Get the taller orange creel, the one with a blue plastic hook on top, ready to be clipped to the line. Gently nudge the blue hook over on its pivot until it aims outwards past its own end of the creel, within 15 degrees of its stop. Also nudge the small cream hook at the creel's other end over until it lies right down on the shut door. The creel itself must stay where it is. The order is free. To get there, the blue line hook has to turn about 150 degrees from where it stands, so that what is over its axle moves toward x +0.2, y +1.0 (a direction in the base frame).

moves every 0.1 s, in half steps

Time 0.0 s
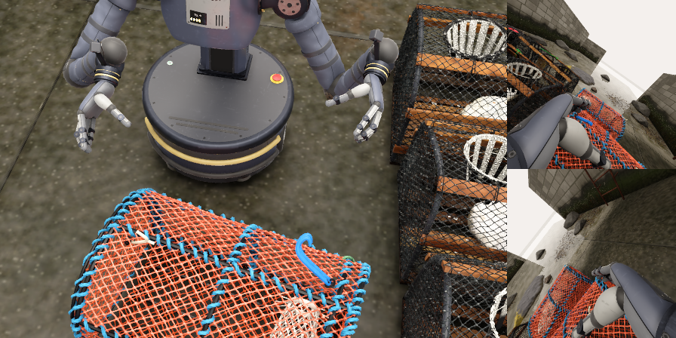C554 R412780476548528417414531460096t515488623i521606624m504606625r487607622l472604602e374818565 L556768484419531451450506586096t515512623i521394624m504394625r487393622l472396602e568826564

hold
Rt507504501i500503499m500501500
Rt537527501i501509496m500509499r500504499
Rt558557487i503525486m500522495r499513495l497504497
Rt551582467i505531479m500539482r497528485l494509493
Rt512589453i505530475m500536479r495531480l490516486
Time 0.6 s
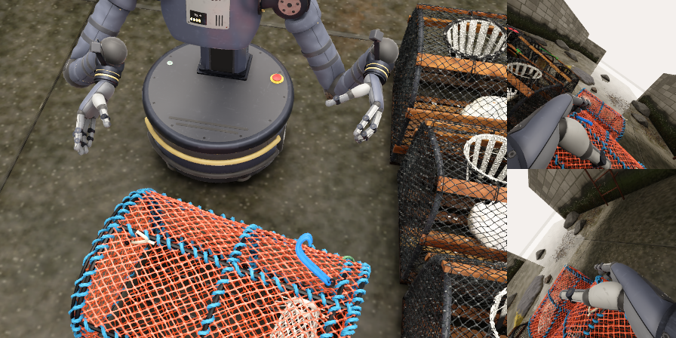C554 R412780476548528417414531460075t573538613i524627613m504629620r486621616l470606601e374818565 L556768484419531451450506586096t515512623i521394624m504394625r487393622l472396602e568826564

Rt487563463i503515485l491516485
Rt479533481i501504496m501508493r498509492l494508492
Rt486510496i499499502m501499501l497503497
Rt494495506i493476518m500478514r501488509l499499500
Rt492479512i490442527m499425517r503448520l502477512
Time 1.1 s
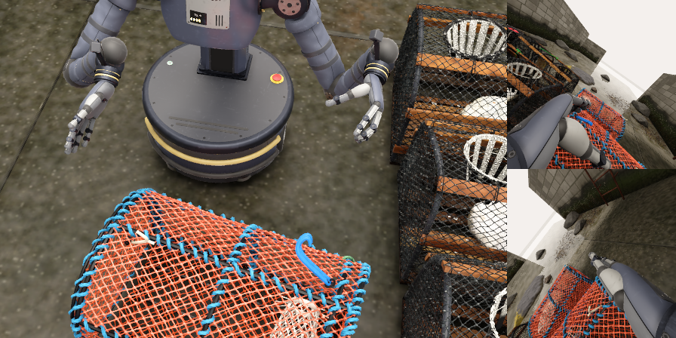C554 R412780476548528417414531460025t558601578i524635606m505646609r483640603l461618591e374818565 L556768484419531451450506586096t515512623i521394624m504394625r487393622l472396602e568826564

Rt484465511i492420521m501400482r506409497l511437506
Rt472456501i498434507m502420456r506414459l515425477
Rt472463493i500464498m503464455r504451450l512446458
Rt481476494l508481465
Rt492490497m500499494r501499491l503499483
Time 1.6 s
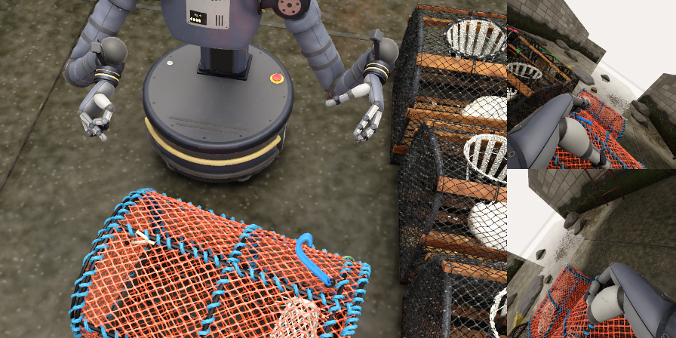C554 R412780476548528417414531460000t529552584i516554626m506544578r490540574l476538570e374818565 L556768484419531451450506586096t515512623i521394624m504394625r487393622l472396602e568826564

Rt496497498i501497499m500500498r500500494 Lt504500500i500501500m500501500r500501500l500501500
Rt497498499i501497499r500500496l500501497 Lt507488502m500515501r500510501l500510505
Rt497498498i501496499m500500499 Lt505478503i500501500m500517501r499517503l497515507
Ri500497499 Lt502461503i500504501m499514502r497517502l496515506
Lt500461498i500505501m499517498r497517501l497516505
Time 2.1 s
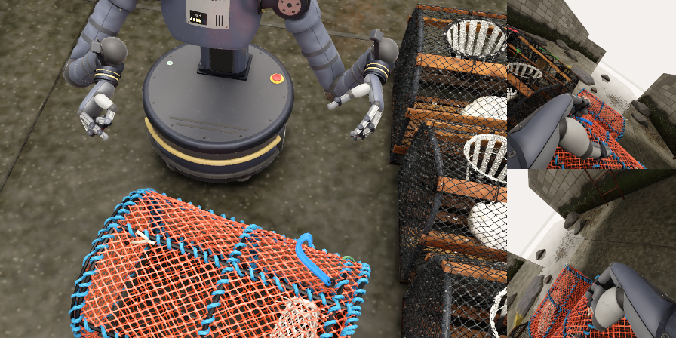C554 R412780476548528417414531460000t521545580i517549625m506544574r490540566l478539560e374818565 L556768484419531451450506586073t521491626i521396625m504409627r486408624l469409609e568826564

Lt502459491i500505501m500517498r499517500l498516503
Lt504461485i500504500m501516497r500517499l500516502
Lt505465479i500504500m501516495r502516497l502515501
Lt505470476i500505500m501515495r502516496l504514499
Lt504475474i500506500m501515494r502515495l505514498
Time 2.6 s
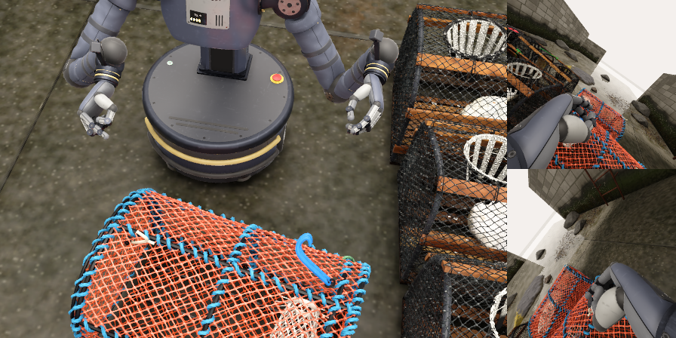C554 R412780476548528417414531460000t521544580i517548624m506544574r490540566l478539560e374818565 L556768484419531451450506586000t526432605i521405625m504435621r486434621l469433612e568826564

Lm500514493r502515494l505513497
Lm500513492r502514493l505513496
Lm500513491r502514492l505512495
Lm501512490r502513491l505512494
R502502498500498504500 L498500498m500511490r502512491l504512494
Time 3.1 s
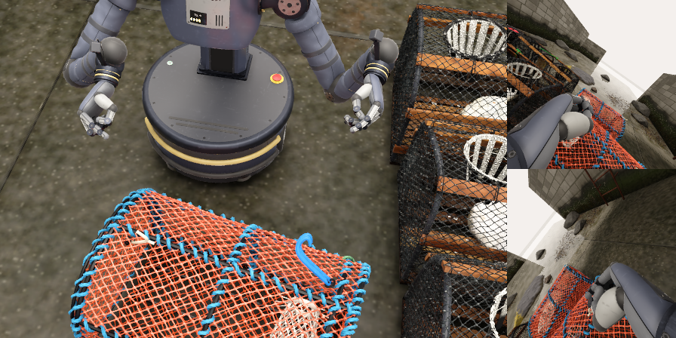C554 R412780476548528417414531460000t521544580i517548624m506544574r490540566l478539560e374818565 L556768484419531451450506586000t529418591i521407625m505454610r489455612l478451606e568826564

R504504496501496508500 L498502496500498498500t503499497m500510489r502511490l505511493
R507510489502494516500 L493506493501496494500t504499497m500509488r501510489l507509493
R512514484501490526500 L489510489501496492500t504499497m500508488r501509489
R516518482502488532500 L486512483501494488500t504499498m501505490r501508489l507500497
R516518480502486532500 L483514478500492486500t505500498m501502492r501505491l506498498
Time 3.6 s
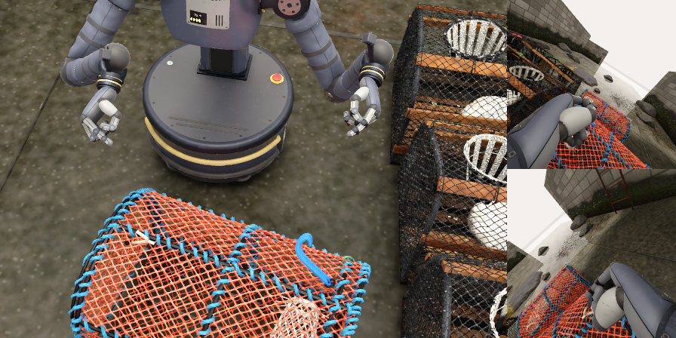C554 R415783473548538421412516454000t521544580i517548624m506544574r490540566l478539560e371816564 L554770481423537448448509585000t534417587i521409625m505470591r491472594l479469596e568826565

R516520480502486534500 L481518476502490484500m500500494r500502493l505498498
R518520480502486534500e484480488 L479520474502490482500t496501500m500499494r500500495l504499497
R518518480502486534500 L479518472502488482500t493500502m500499495r500500495l504500497
R518520480504486534500 L479518472502488484500t492500501m500499495r500500495l504500496
R518520480504486534500 L479520474502490484500t494499501m500498495r500500495l504500496
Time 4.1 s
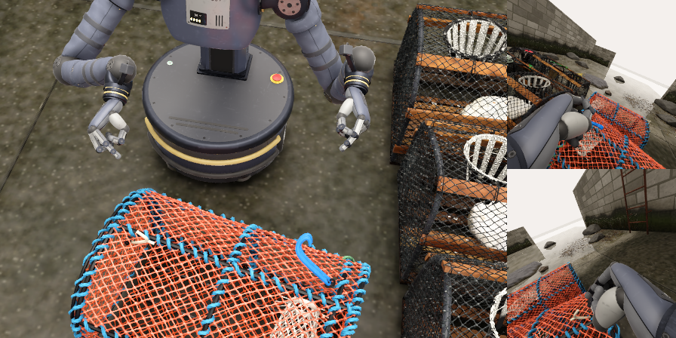C554 R420789468543555429419489443000t521544580i517548624m506544574r490540566l478539560e369811561 L549775474435549442441516579000t532417588i520409625m506469581r492474584l482468592e568826563

R518518480502486534500 L479520474502490482500m500498495r500499495l504500496
R518520480502486534500 L479518472502490482500m500498495r500499495l504501496
R518520480502486532500 L479520472500490482500m500498496r499499495l504501495
R520520480502486532500e498480482 L479522472502490482500m500498496r499499495
R520520480502486534500 L479520474502488484500m500498497r499498495l504500496
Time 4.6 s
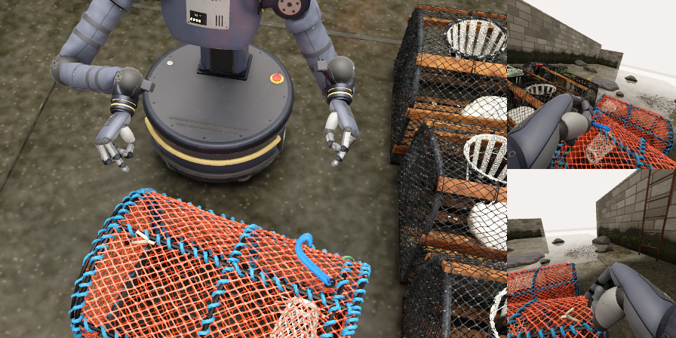C554 R424795463534567434432469434000t521544580i517548624m506544574r490540566l478539560e368807556 L544781467448559438438524575000t529417589i519408625m506466574r492472577l482469587e566825560

R518520480502486534500 L481520472502488484500t499499498r500498496l503500495
R520520482504486534500 L479522472502490482500r500498496
R520520480502486534500 L479520472502490482500r500498496l503500495
R520520480502486532500 L479520472502490484500r499498496l503500495
R520520480502486532500 L481522472502490484500r499498497l502500495
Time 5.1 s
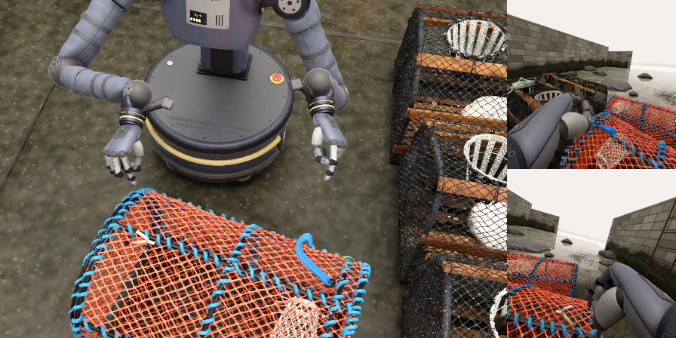C554 R429802457516578440457451424000t521544580i517548624m506544574r490540566l478539560e370803551 L539787458467568435435534568000t529418589i519408625m506464572r491469569l483470581e562825554

R520520482502486534500e505480477 L481522472502490482500l502500495
R520522482502486534500 L481522472502488482500l502500495
R520520480504486534500 L479522472502488482500l501500495
R520520480504486534500 L479522472502490482500l501500495
R520522482502486534500 L481522472500490484500l501500495
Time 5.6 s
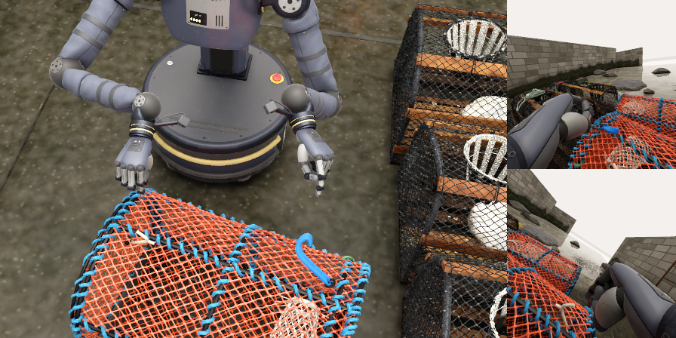C554 R434807451498582443485443419000t521544580i517548624m506544574r490540566l478539560e373798545 L534794451486574434435544562000t529418589i519408625m506464572r491467567l482470575e556825548

R520522482502486532500 L481522474500490484500l501499496
R520522482502486532500 L481518474502492484500l501499496
R520520482502486534500e516480478 L485516478502492486500l501499496
R520522482502486534500e518480478 L488516481501492488500l501499496
R518520482501488530500e518484480 L488514483501494490500l501499496
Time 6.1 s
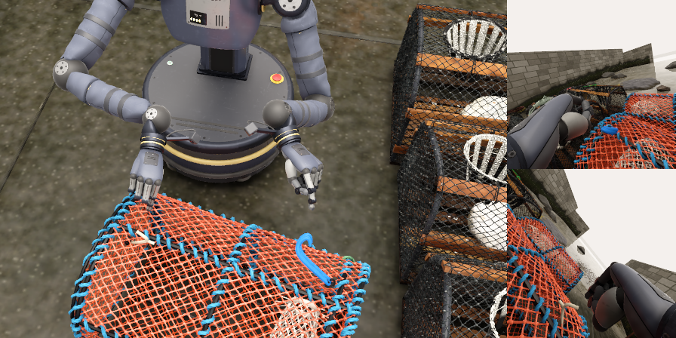C554 R438813446479580443514445418000t521544580i517548624m506544574r490540566l478539560e377794539 L530799444502575434437552557000t529418589i519408625m506464572r491467567l481469569e551825544

R516518484503490526500 L490510487501496492500l501499496
R513512488502492520500 L493506491501496494500l501498496
R509508493499494512500 L495504494l501498496
R504506498501496506500 L498504496
R502502500 Ll501498497
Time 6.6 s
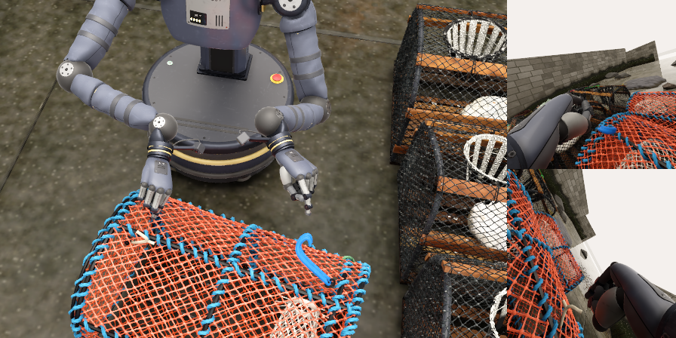C554 R441817443470576442528449418000t521544580i517548624m506544574r490540566l478539560e381792536 L528801442508576435438555556000t529418589i519408625m506464572r491467567l481467564e548825542

R500498500500500500500 Ll501499498
hold
hold
R504504496500498502500 L494504499500500498500
R511510489502496504500 L485514496
R519522476505492507500 L469530492
